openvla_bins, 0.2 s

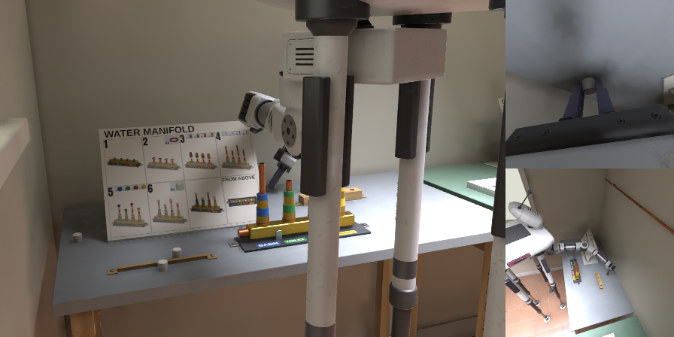R 67 49 1648, -51 80 30, -17 24 -95, 21. Base. Camera 1292, -2 -97 -24

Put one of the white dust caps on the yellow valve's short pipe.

136 113 114 129 157 135 0 128 128 128
